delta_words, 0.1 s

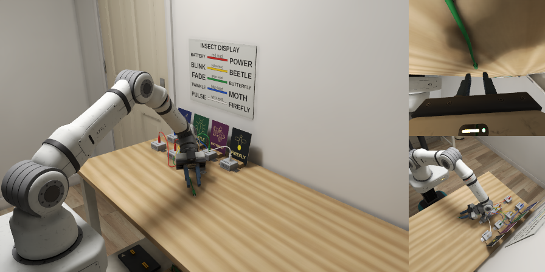R -45 607 1045, 14 54 -83, 99 0 17, 27. Base. Camera 1465, 0 37 93, 100 1 0

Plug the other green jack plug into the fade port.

R down 20 near 5 tipaway 0 close 27 B500500500
